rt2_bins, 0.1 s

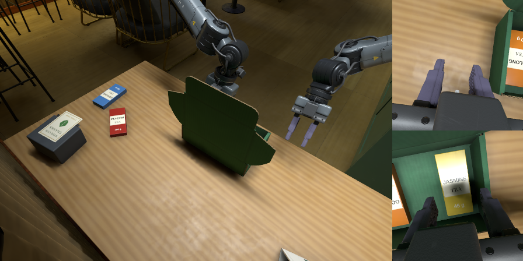R 268 -56 108, 23 -11 -97, -3 -99 10, 63. L 225 222 125, 60 6 -80, -3 -100 -9, 38. Base. Camera 775 205 678, -55 -34 -77, -57 82 5

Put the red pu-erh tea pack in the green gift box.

0 125 106 128 129 128 137 45 128 128 128 128 128 128 152 128 128 128
